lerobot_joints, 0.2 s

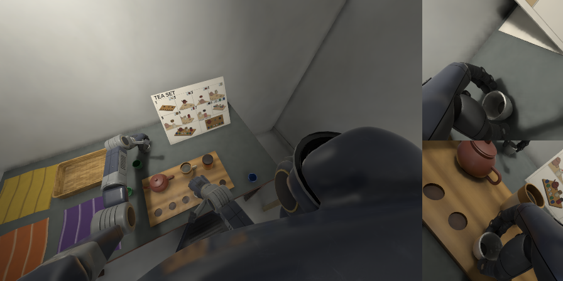R joints 21 -42 -34 114 -14 -42 -13, 274 -45 48, 0 0 -100, 94 34 0, 39, tips 16 17 124, 24 71 125, 6 71 125, -10 43 56, -22 42 51. L joints 1 36 -7 47 17 -48 -22, 644 137 36, 0 0 -100, -94 35 0, 58, tips 15 -10 124, 24 -83 125, 6 -83 125, -10 -40 66, -21 -39 60. Torso joints 650. Base. Head -25 56. Camera 96 -30 740, 50 -23 -83, -42 -91 0
{"right_j1.pos": 20.5, "right_j2.pos": -41.9, "right_j3.pos": -34.0, "right_j4.pos": 113.9, "right_j5.pos": -14.4, "right_j6.pos": -41.6, "right_j7.pos": -13.2, "right_grip.pos": 40, "right_thumb_x.pos": 15.6, "right_thumb_y.pos": 17.4, "right_thumb_z.pos": 124.5, "right_index_x.pos": 24.0, "right_index_y.pos": 71.0, "right_index_z.pos": 125.4, "right_middle_x.pos": 6.5, "right_middle_y.pos": 71.0, "right_middle_z.pos": 125.3, "right_ring_x.pos": -10.1, "right_ring_y.pos": 43.1, "right_ring_z.pos": 55.7, "right_little_x.pos": -22.2, "right_little_y.pos": 41.9, "right_little_z.pos": 50.8, "left_j1.pos": 0.8, "left_j2.pos": 36.5, "left_j3.pos": -6.8, "left_j4.pos": 47.2, "left_j5.pos": 17.1, "left_j6.pos": -48.3, "left_j7.pos": -21.6, "left_grip.pos": 60, "left_thumb_x.pos": 14.8, "left_thumb_y.pos": -10.3, "left_thumb_z.pos": 124.4, "left_index_x.pos": 23.7, "left_index_y.pos": -82.8, "left_index_z.pos": 125.3, "left_middle_x.pos": 6.3, "left_middle_y.pos": -83.4, "left_middle_z.pos": 125.0, "left_ring_x.pos": -9.8, "left_ring_y.pos": -40.2, "left_ring_z.pos": 65.6, "left_little_x.pos": -21.1, "left_little_y.pos": -39.3, "left_little_z.pos": 59.9, "t1.pos": 649.6, "forward.pos": 0.0, "left.pos": 0.0, "turn_left.pos": 0.0, "pan.pos": -24.9, "tilt.pos": 56.2}

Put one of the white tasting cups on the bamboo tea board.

{"right_j1.pos": 20.5, "right_j2.pos": -41.9, "right_j3.pos": -34.0, "right_j4.pos": 113.9, "right_j5.pos": -14.4, "right_j6.pos": -41.6, "right_j7.pos": -13.2, "right_grip.pos": 44, "right_thumb_x.pos": 15.6, "right_thumb_y.pos": 14.9, "right_thumb_z.pos": 124.5, "right_index_x.pos": 23.0, "right_index_y.pos": 73.6, "right_index_z.pos": 125.5, "right_middle_x.pos": 6.5, "right_middle_y.pos": 73.6, "right_middle_z.pos": 125.3, "right_ring_x.pos": -10.2, "right_ring_y.pos": 43.3, "right_ring_z.pos": 55.6, "right_little_x.pos": -21.8, "right_little_y.pos": 42.0, "right_little_z.pos": 50.9, "left_j1.pos": 0.8, "left_j2.pos": 36.5, "left_j3.pos": -6.8, "left_j4.pos": 47.2, "left_j5.pos": 17.0, "left_j6.pos": -48.4, "left_j7.pos": -21.6, "left_grip.pos": 52, "left_thumb_x.pos": 14.8, "left_thumb_y.pos": -14.7, "left_thumb_z.pos": 124.4, "left_index_x.pos": 23.7, "left_index_y.pos": -77.9, "left_index_z.pos": 125.3, "left_middle_x.pos": 6.3, "left_middle_y.pos": -78.6, "left_middle_z.pos": 125.0, "left_ring_x.pos": -9.8, "left_ring_y.pos": -40.3, "left_ring_z.pos": 65.5, "left_little_x.pos": -20.9, "left_little_y.pos": -39.3, "left_little_z.pos": 60.1, "t1.pos": 649.6, "forward.pos": 0.0, "left.pos": 0.0, "turn_left.pos": 0.0, "pan.pos": -24.9, "tilt.pos": 56.2}
